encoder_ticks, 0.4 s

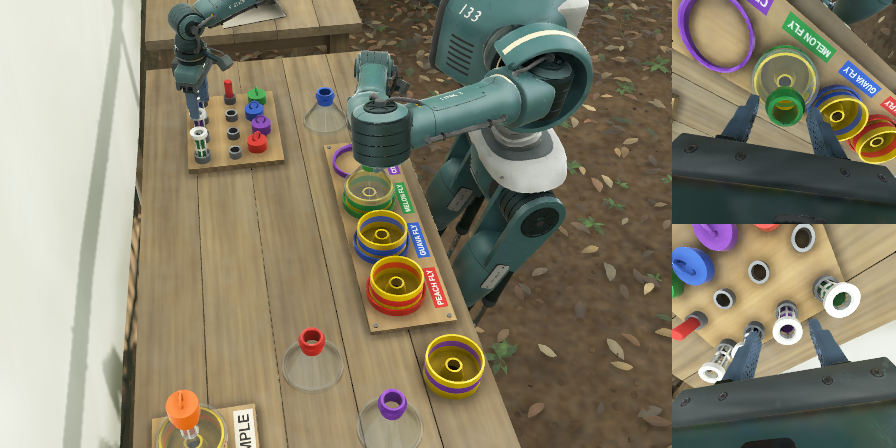R joints 86 20 -101 43 -84 79 -137, 629 -221 116, 1 -1 -100, 34 94 0, 59. L joints 96 24 -106 128 -95 76 -55, 290 53 141, 0 0 -100, -35 94 0, 59. Torso joints 446. Base. Camera 541 1125 1053, -12 -69 -71, -99 17 0
3031,2276,896,2541,1095,2944,490,59,3136,2324,837,3510,967,2911,1419,59,446,0,0,2048

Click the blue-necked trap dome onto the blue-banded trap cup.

3075,2441,881,2865,1065,2938,648,59,3213,2480,871,3545,1063,2952,1282,59,447,0,0,2048
